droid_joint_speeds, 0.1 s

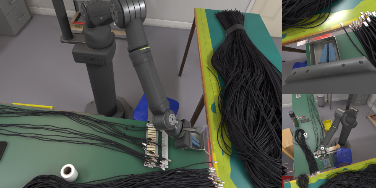R joints 54 66 65 66 39 77, 565 -528 24, 71 0 -71, -1 -100 0, 3. Camera 338 -905 793, -4 62 -78, 99 11 4

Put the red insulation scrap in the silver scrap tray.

[0.00, 0.01, -0.01, -0.01, 0.00, 0.01, 0.83]
